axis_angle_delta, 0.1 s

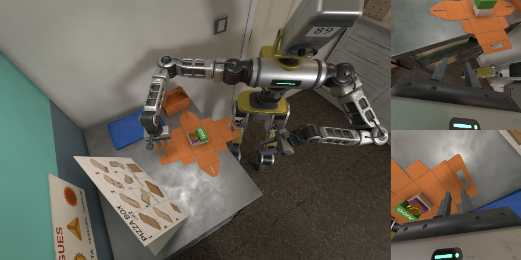R 316 -532 938, -4 6 -100, 19 -98 -7, 23. L 292 -40 926, 2 -72 -69, -100 -2 0, 40. Base. Camera 723 -297 1696, -55 -9 -83, -11 99 -4

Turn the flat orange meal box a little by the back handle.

right position: 1.3 -2.3 -1.7; rotation: -0.18 -0.13 0.97 13.0
left position: 0.0 0.0 0.0
base: 0.0 0.0 0.0
